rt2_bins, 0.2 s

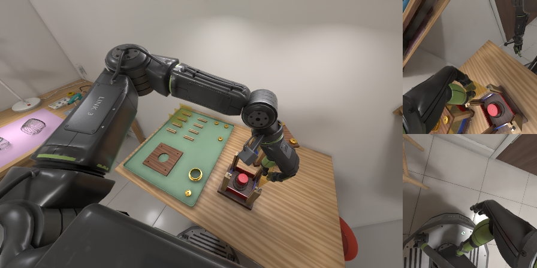R -63 -312 445, 37 52 -77, -37 -67 -64, 96, tips 15 -12 123, 21 106 124, 4 106 125, -13 107 122, -28 104 102. L 328 -105 1048, 9 6 -99, 22 97 8, 0, tips 15 -41 124, 23 -55 125, 7 -54 125, -10 -43 56, -22 -42 51. Base. Head 19 48. Camera 95 24 1424, 63 22 -74, 32 -95 0

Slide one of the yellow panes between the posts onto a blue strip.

0 128 128 128 128 128 128 0 128 128 128 128 128 128 128 128 128 128 128 128 128 128 128 128 127 128 128 128 128 255 128 128 128 128 128 128 128 128 128 128 128 128 128 128 128 128 128 128 128 128
